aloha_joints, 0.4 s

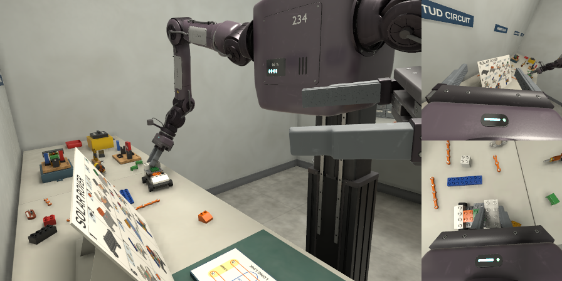R joints -31 112 -64 99 43 0 -71, 275 -598 885, 59 -4 -80, -8 -100 0, 30. L joints -34 46 48 125 -53 38 -118, 415 275 1189, 55 -83 -7, -81 -56 16, 110. Torso joints 808. Base. Camera 625 431 1233, -52 -82 -25, -84 55 -6
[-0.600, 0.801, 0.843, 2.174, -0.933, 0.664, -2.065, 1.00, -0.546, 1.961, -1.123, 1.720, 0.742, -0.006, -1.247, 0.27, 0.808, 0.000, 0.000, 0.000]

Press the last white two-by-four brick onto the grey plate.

[-0.594, 0.806, 0.836, 2.176, -0.929, 0.657, -2.059, 1.00, -0.554, 1.924, -1.084, 1.684, 0.685, 0.016, -1.250, 0.00, 0.807, 0.000, 0.000, 0.000]
